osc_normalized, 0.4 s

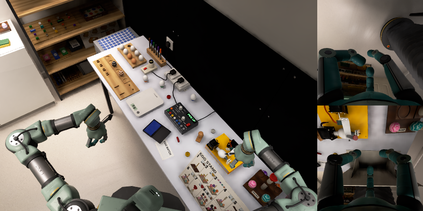R 455 -392 213, 0 0 -100, -97 -26 0, 50, tips 0 -33 147, 29 17 147, -28 17 146. L 419 300 267, 0 0 -100, -1 -100 0, 10, tips 0 0 147, 16 -10 109, -16 -10 108. Base. Camera -86 -94 1362, 57 11 -81, 18 -98 0

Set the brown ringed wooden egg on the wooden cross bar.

[0.079, 0.144, -0.063, 0.000, 0.000, 0.000, 0.29, 0.000, 0.000, 0.000, 0.000, 0.000, 0.000, 0.000, 0.000, 0.000, 0.001, 0.003, -0.001, 0.000, 0.000, 0.000, 0.86, 0.000, 0.000, 0.000, 0.000, 0.000, 0.000, 0.000, 0.000, 0.000, 0.000, 0.000, 0.000]
